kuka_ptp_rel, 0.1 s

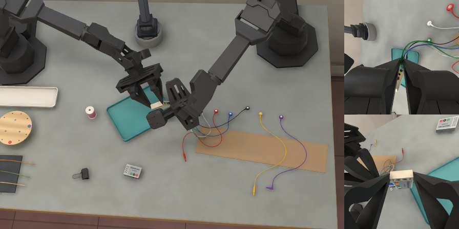R joints 67 21 87 -28 36 -90, 333 35 139, 49 45 -75, 5 -87 -49, 39. L joints 40 31 70 33 97 -26, 329 99 136, -56 -24 -79, 72 35 -61, 5. Camera 1062 192 1541, -44 -7 -90, 2 100 -9

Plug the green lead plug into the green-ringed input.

R: GRIP(35.0)
L: PTP_REL {A1 0.06, A2 0.28, A3 -0.29, A4 0.11, A5 0.04, A6 0.10}
L: GRIP(0.2)
